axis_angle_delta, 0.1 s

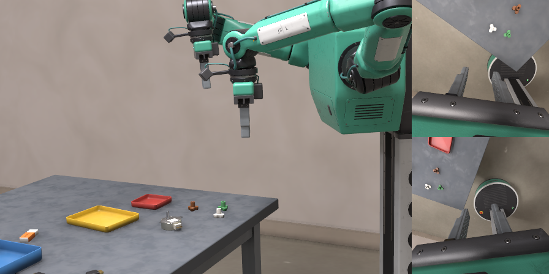R 500 73 1158, -6 4 -100, -3 -100 -4, 42. L 436 388 1076, -1 0 -100, -16 -99 0, 44. Camera 657 1970 1381, -8 -98 -19, -100 9 -5

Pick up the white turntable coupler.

right position: 0.1 0.5 -0.4; rotation: 0.48 0.84 -0.24 2.1
left position: 2.3 -1.4 -4.3; rotation: -0.08 -0.09 -0.99 4.0
